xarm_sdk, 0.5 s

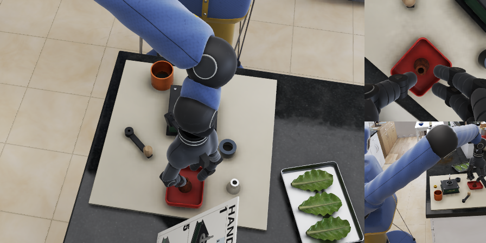R 812 93 81, 0 0 -100, -67 74 0, 23, tips 0 -24 177, 15 22 178, -15 22 178. Camera 1299 130 1122, -51 -6 -86, -15 99 2
arm.set_servo_cartesian([812.2, 93.0, 80.5, -179.9, -0.2, -137.6])
arm.set_gripper_position(130)
arm.move_thumb(0.0, -24.1, 176.7)
arm.move_index(15.2, 21.9, 178.5)
arm.move_middle(-15.2, 21.6, 178.3)

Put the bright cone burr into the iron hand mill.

arm.set_servo_cartesian([797.3, 180.0, 85.4, -179.8, -0.3, -137.7])
arm.set_gripper_position(140)
arm.move_thumb(0.0, -24.9, 176.7)
arm.move_index(15.2, 23.7, 178.5)
arm.move_middle(-15.2, 23.4, 178.3)
